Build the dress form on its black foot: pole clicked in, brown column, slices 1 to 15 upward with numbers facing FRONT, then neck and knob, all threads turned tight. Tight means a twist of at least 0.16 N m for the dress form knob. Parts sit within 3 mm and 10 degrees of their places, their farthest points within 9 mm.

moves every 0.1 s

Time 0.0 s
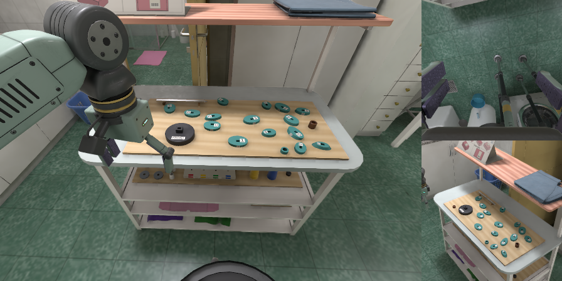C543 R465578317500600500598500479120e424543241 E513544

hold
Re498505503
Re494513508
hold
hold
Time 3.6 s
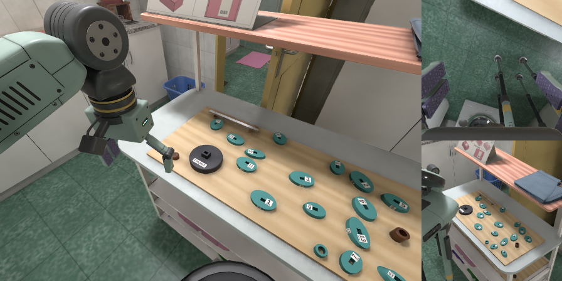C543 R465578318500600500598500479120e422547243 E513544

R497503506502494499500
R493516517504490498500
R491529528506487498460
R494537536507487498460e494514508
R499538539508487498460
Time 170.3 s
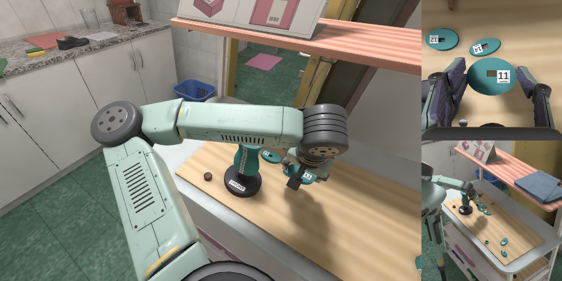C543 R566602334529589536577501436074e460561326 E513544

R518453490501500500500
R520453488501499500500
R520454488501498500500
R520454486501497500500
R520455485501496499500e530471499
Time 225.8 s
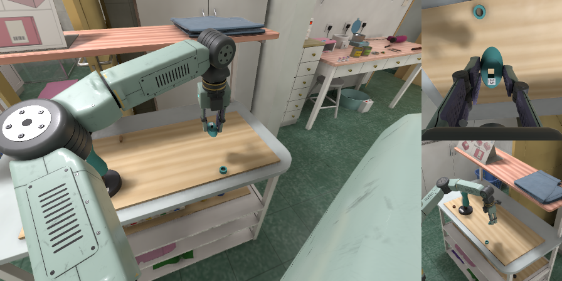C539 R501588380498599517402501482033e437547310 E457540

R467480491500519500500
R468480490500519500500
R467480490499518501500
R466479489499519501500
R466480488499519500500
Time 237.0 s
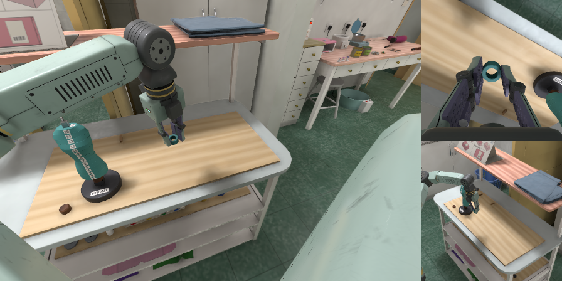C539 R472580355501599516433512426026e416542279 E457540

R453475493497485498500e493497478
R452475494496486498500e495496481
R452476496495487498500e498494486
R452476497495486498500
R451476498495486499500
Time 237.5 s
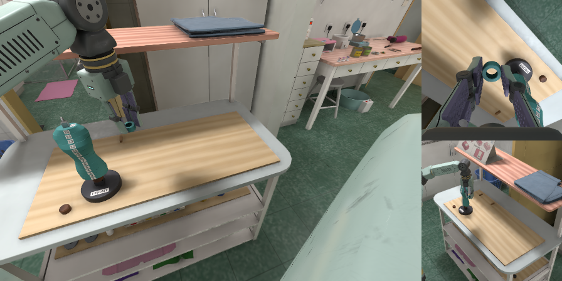C539 R449568352502600509453509412026e413539269 E457540

R452477498495487499500
R452478499495488500500
R452479499495488502500
R459484499496489502500
R469491499498491503500
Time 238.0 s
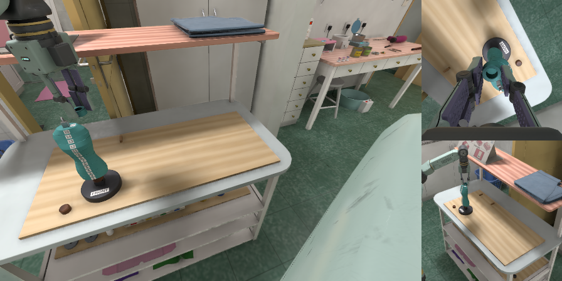C539 R421555351503600500478501403026e417534269 E457540

R481496500499494503500
R490499500500497502500
R497500500
hold
hold
hold
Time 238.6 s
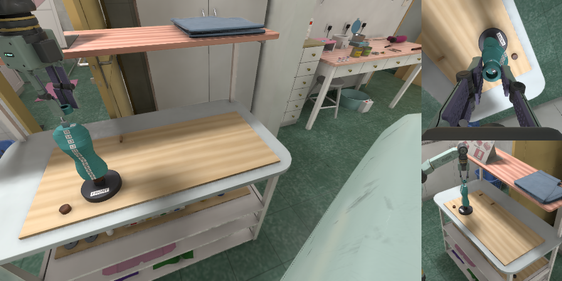C539 R416554350500600500483500401026e417533269 E457540

hold
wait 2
R494501499500499500500
R489502498
R488505498
R491508499
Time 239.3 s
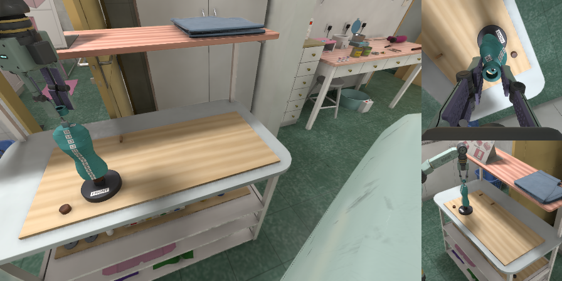C539 R413555350500600500484500401026e417533269 E457540

R496509499
R499509499
R500509500
R500510500
R500510500
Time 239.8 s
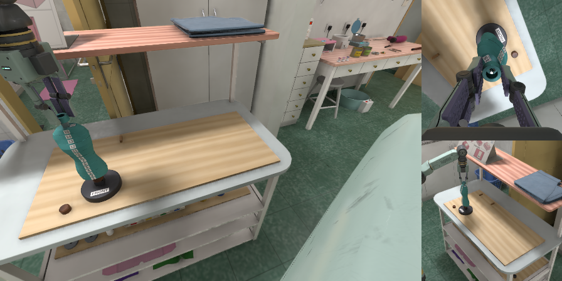C539 R411560350500600500484500401026e415536267 E457540

R500510500
R500509500
R500507500
R500504500
hold
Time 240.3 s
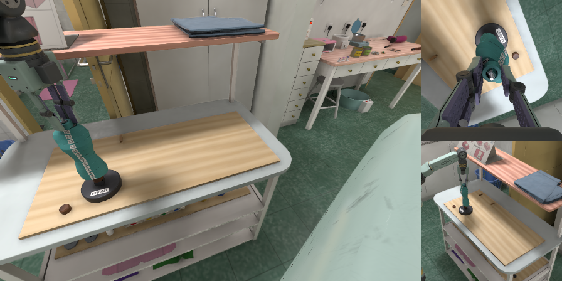C539 R411564350500600500484500401026e413538266 E457540

hold
R500501500500500500514
hold
hold
hold
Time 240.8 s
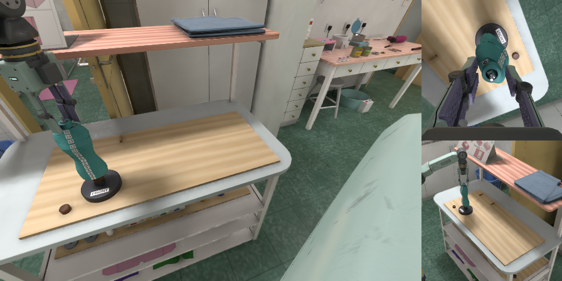C539 R411564350500600500484500401040e413538266 E457540

hold
hold
R500496500
R500489500
R497484499501497501500
R491482497502492501500
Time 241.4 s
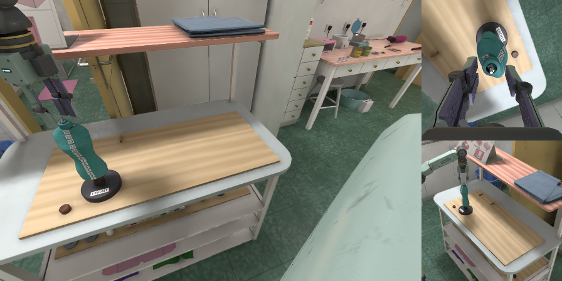C539 R410560349499600501487501401040e415536267 E457540

R480488493504487500500
R467502488506485499500
R460518484507485498504e485517471
R462530482507485498500e482523467
R470538481506484498500
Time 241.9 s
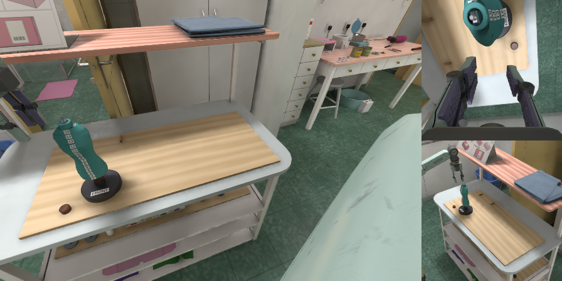C539 R394565343500599511512511401044e410540255 E457540

R480543481503483499500
R490547482500482499500
R497550484497482500500
R503550485495483500500
R507550486494484500500
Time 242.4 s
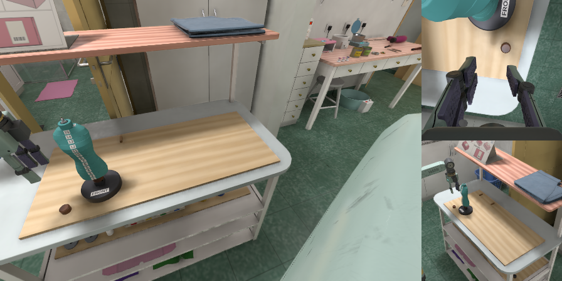C539 R390593333497600508546509412044e405550241 E457540

R508549488494486499500
R508551490494487499500
R505545493495490498500e495518500
R503535495497493498500e495519500
R501524497499495498500e497513498
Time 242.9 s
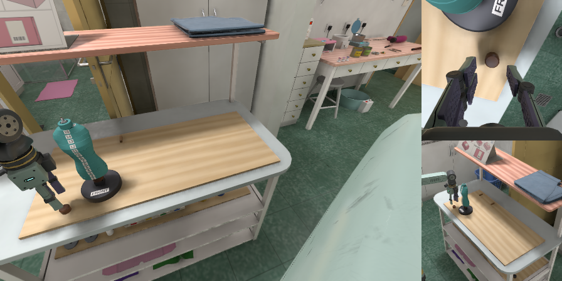C539 R393615328499600499562500422044e403559239 E457540

R501513499
R500505500501499499500
R500502500
R500500500500500500500
R500500500
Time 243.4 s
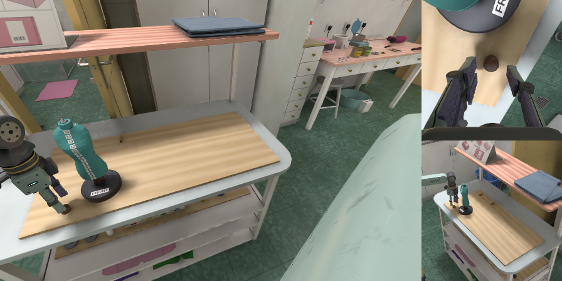C539 R393619328500600500564500423044e403560238 E457540

hold
R499503500
R499509500
R500514500
R500515500
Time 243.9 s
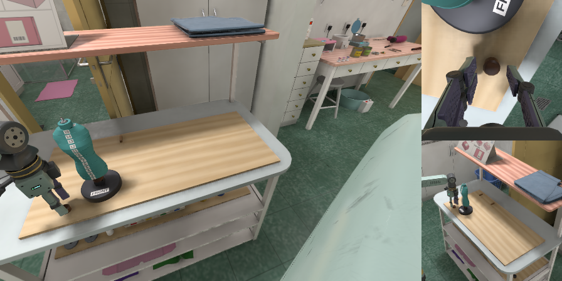C539 R392623328500600500564500423044e402562238 E457540

R500513500500500500489
R500510500
R500506500
hold
hold
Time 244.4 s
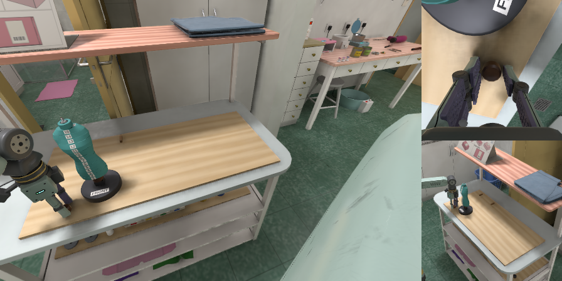C539 R392627328500600500564500423033e402564238 E457540

R500499500500500500467
hold
R500500500
hold
hold
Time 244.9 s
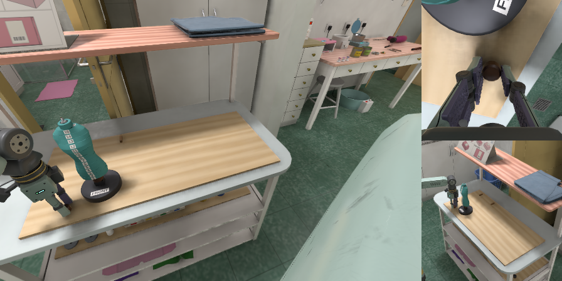C539 R392627328500600500564500423026e402564238 E457540

hold
hold
hold
R500493500
R500483500500499500500
R500468500501496500500
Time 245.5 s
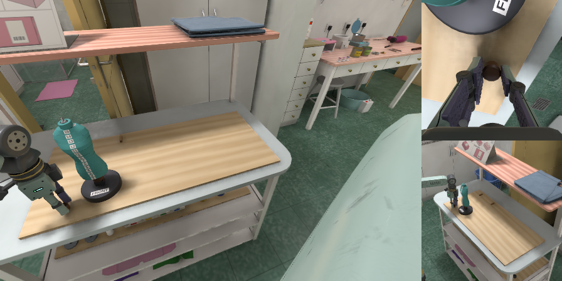C539 R392623328500600500564500424026e402562238 E457540

R500456499502492499500
R500448499502491499500
R500446500501491500500
R502446503501492502500
R503447506501492502500e509475507
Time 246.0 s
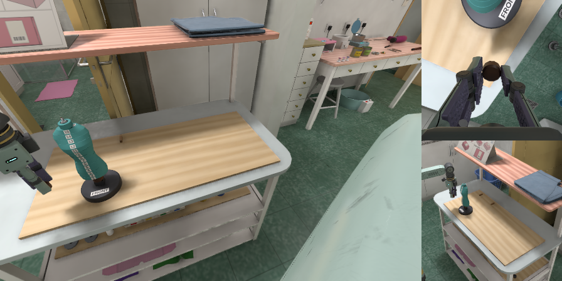C539 R393596328499600503575503434026e406548238 E457540

R504448509501493502500e509477513
R506449513501493502500
R509449517500492502500
R510452519500492501500
R513453523501492500500
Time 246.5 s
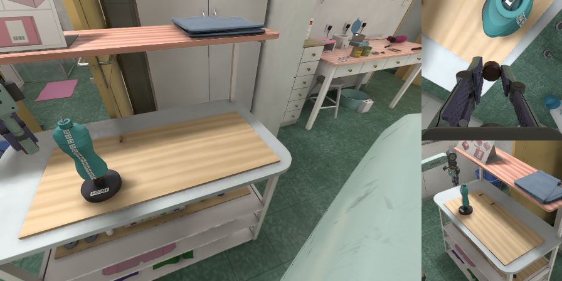C539 R396568336496600504584506446026e412535248 E457540

R516456526501493499500
R521463530499494499500
R524473531498495498500e514493544
R524489527497499498500e509501537
R521505518496502498500e504505524
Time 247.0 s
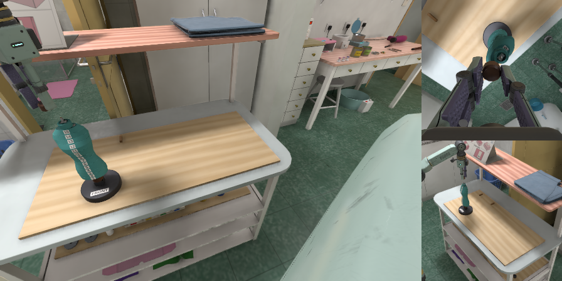C539 R408551351499600502589502454026e420528269 E457540

R514509510498503499500
R506506504500502499500
R501503501
hold
R500500500500501500500
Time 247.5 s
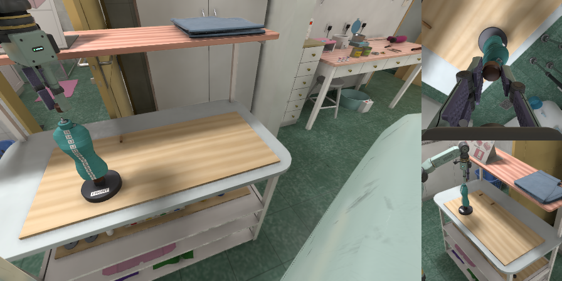C539 R411554354500600500587500452026e420530272 E457540

hold
R500500500
hold
R500501499500498500500
R500501498500495500500
R499500496500492500500
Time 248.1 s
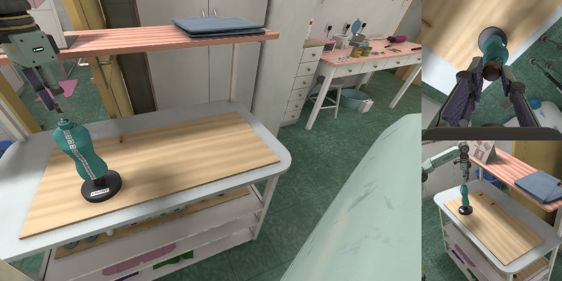C539 R411554353500600500589500454026e420530271 E457540

R499500495500489500500
R499501494500487500500
R499501494500487500500
R499502495500490500500
R499504496500493500500
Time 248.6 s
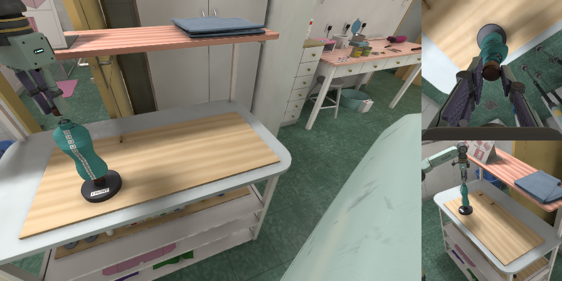C539 R411555350500600500596500474026e420528267 E457540

R500507498500496500500
R500508499
R500508500
R500507500
R500504500
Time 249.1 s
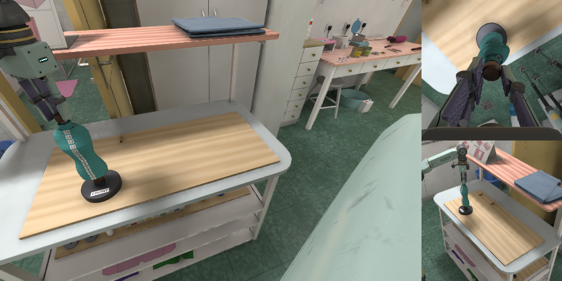C539 R411559350500600500597500477026e418529266 E457540

hold
hold
R500501500500511500500
R500501500500525500500
R500501500500539500500
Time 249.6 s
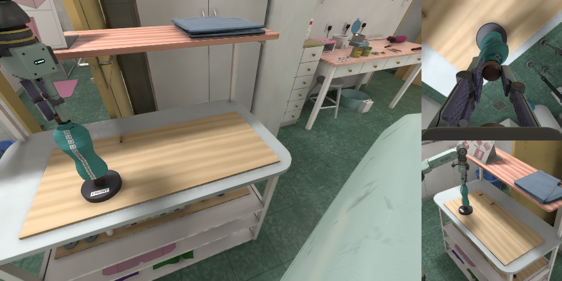C539 R411559350500600500589500454026e418530266 E457540

R500501500500550500500
R500501500500555500500
R500501500500555500500
R500501500500556500500e494515506
R500501500500554500500
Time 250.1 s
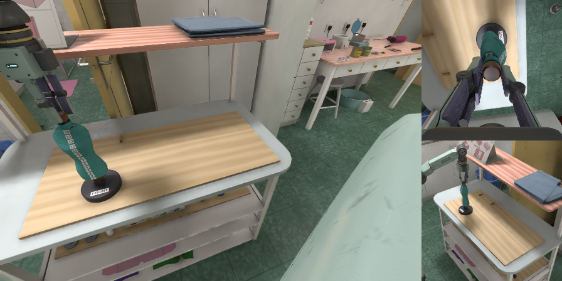C539 R411558350500600500508500400026e415536268 E457540

R499501500500541500500
R500501500500527500500
R500501500500519500500e500499500
R500501500500518500500
R500501500500518500500
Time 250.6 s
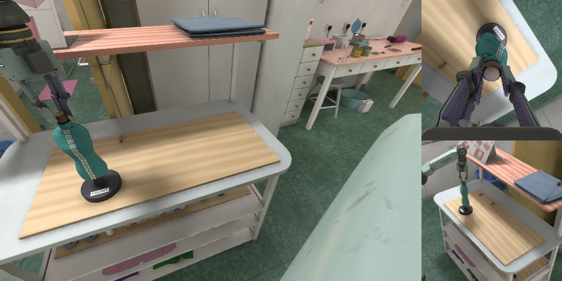C539 R411558350500600500462500408026e414538269 E457540

R499501500500521500500e499501500
R499501500500534500500e500499499
R500501500500548500500e500499499
R500501500500553500500e500500500
R499501501500554500500e500500500
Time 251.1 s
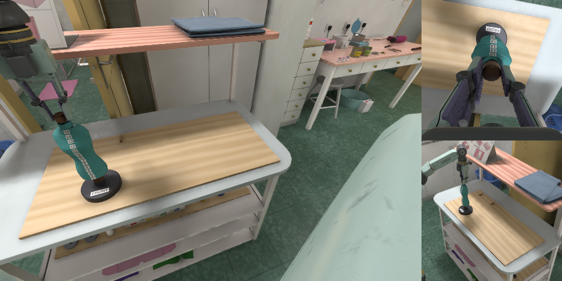C539 R411558350500600500408500460026e414538269 E457540

R499501501500556500500e500500500
R500501500500556500500e500500500
R500501500500555500500e500500500
R500501501500556500500e500500501
R500501501500555500500e500500501
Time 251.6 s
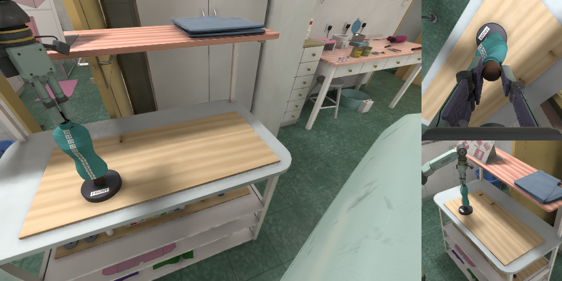C539 R411558350500600500414500550026e414538269 E457540

R500501501500556500500e500501500
R500501500500556500500e500499500
R500501500500555500500
R500501500500556500500e499501500
R500501501500552500500e501498500
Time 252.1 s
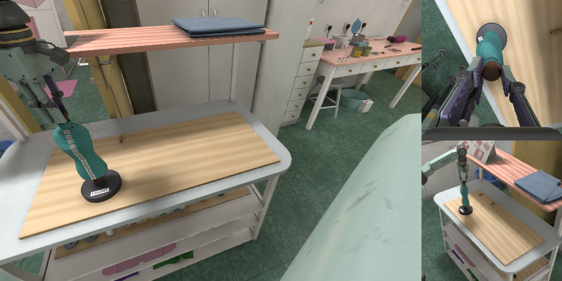C539 R411559350500600500510500599026e414539269 E457540

R500501501500539500500
R500501500500526500500
R500501500500520500500e500499499
R500501500500518500500
R500501500500518500500
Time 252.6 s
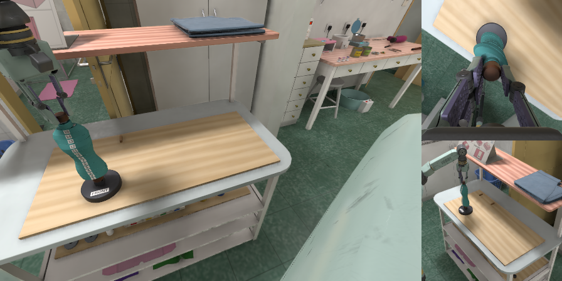C539 R411559350500600500554500584026e414539269 E457540

R500501501500521500500e500499500
R500501501500534500500
R500501500500545500500e500500499
R500501500500541500500
R500501500500531500500e500499499
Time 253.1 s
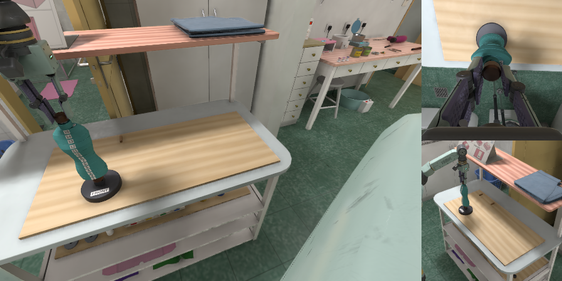C539 R411559350500600500594500534026e414539270 E457540

R500501500500517500500
R500501500500506500500
hold
hold
R500501500500488500510
